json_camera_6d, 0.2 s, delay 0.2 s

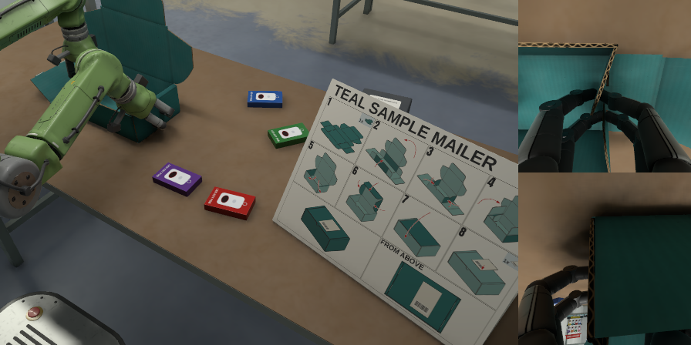R -255 -136 1180, 25 26 93, -86 -38 34, 18, tips 19 -17 127, 18 17 126, -18 12 128, -18 -17 127. L -440 -218 1253, 0 74 67, -83 -37 41, 0, tips 18 -3 140, 18 -17 143, -18 -7 143, -18 7 142. Base. Camera 1494, 0 -74 -67
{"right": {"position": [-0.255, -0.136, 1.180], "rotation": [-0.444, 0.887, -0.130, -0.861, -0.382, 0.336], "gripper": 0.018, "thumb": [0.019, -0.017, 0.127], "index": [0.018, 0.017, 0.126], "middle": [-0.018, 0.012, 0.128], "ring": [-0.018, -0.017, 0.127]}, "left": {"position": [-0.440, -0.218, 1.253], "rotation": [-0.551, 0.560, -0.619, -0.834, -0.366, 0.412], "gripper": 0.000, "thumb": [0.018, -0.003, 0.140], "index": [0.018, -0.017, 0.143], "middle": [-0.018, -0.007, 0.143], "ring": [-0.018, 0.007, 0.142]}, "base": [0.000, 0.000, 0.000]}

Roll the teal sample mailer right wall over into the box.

{"right": {"position": [-0.253, -0.136, 1.179], "rotation": [-0.446, 0.885, -0.133, -0.868, -0.392, 0.306], "gripper": 0.003, "thumb": [0.019, -0.013, 0.125], "index": [0.018, 0.013, 0.125], "middle": [-0.018, -0.001, 0.119], "ring": [-0.018, -0.006, 0.121]}, "left": {"position": [-0.441, -0.216, 1.254], "rotation": [-0.550, 0.557, -0.623, -0.835, -0.367, 0.410], "gripper": 0.000, "thumb": [0.019, -0.016, 0.130], "index": [0.018, -0.005, 0.139], "middle": [-0.018, 0.005, 0.137], "ring": [-0.018, -0.004, 0.137]}, "base": [0.000, 0.000, 0.000]}
